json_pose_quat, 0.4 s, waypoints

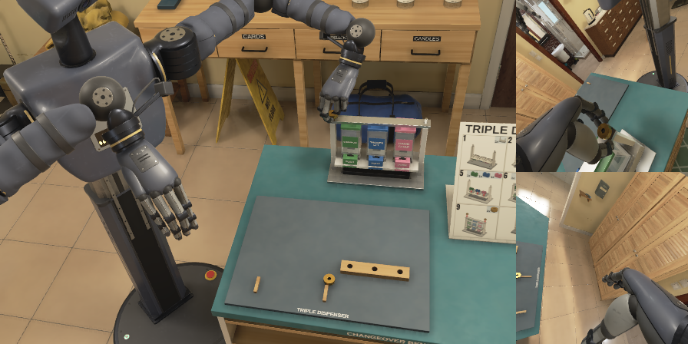R 483 -57 445, 0 0 -100, 100 0 0, 96, tips 15 -12 123, 21 106 124, 4 106 125, -13 107 122, -28 104 102. L 296 527 213, -1 1 -100, -15 99 1, 31, tips 16 -24 124, 24 -70 126, 7 -70 125, -10 -40 66, -21 -39 60. Base. Camera 1115 -275 1123, -60 39 -70, 63 77 -12
{"right": {"position": [0.483, -0.057, 0.445], "rotation": [0.000, -0.707, -0.707, 0.001], "gripper": 0.096, "thumb": [0.015, -0.012, 0.123], "index": [0.021, 0.106, 0.124], "middle": [0.004, 0.106, 0.125], "ring": [-0.013, 0.107, 0.122], "little": [-0.028, 0.104, 0.102]}, "left": {"position": [0.296, 0.527, 0.213], "rotation": [0.003, 0.077, -0.997, -0.006], "gripper": 0.031, "thumb": [0.016, -0.024, 0.124], "index": [0.024, -0.070, 0.126], "middle": [0.007, -0.070, 0.125], "ring": [-0.010, -0.040, 0.066], "little": [-0.021, -0.039, 0.060]}, "base": [0.000, 0.000, 0.000]}

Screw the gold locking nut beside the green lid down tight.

{"right": {"position": [0.484, -0.058, 0.445]}, "left": {"position": [0.296, 0.526, 0.214], "rotation": [0.002, 0.510, -0.860, -0.001], "thumb": [0.016, -0.025, 0.124], "little": [-0.022, -0.039, 0.059]}}
